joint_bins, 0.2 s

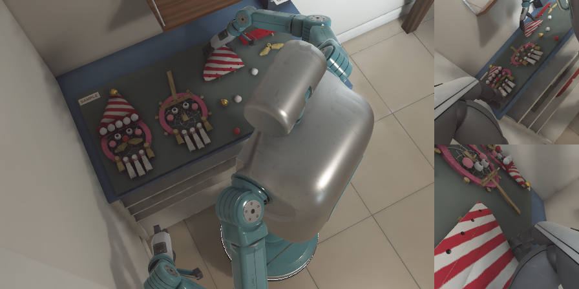R joints 37 50 -44 68 90 -45 -59, 516 -372 38, 9 -6 -99, 65 76 1, 96, tips 16 -13 122, 21 108 123, 4 99 125. L joints -41 34 78 140 102 -98 -37, 180 410 281, 0 0 -100, -77 64 0, 96, tips 15 12 123, 21 -106 124, 4 -106 125. Torso joints 368. Base. Camera -78 497 1553, 23 -32 -92, -84 -55 -2

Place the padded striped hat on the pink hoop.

130 134 129 138 126 124 137 231 128 128 128 128 128 128 128 128 128 128 128 128 128 128 128 128 255 128 128 128 128 128 128 128 128 128 128 128 128 128
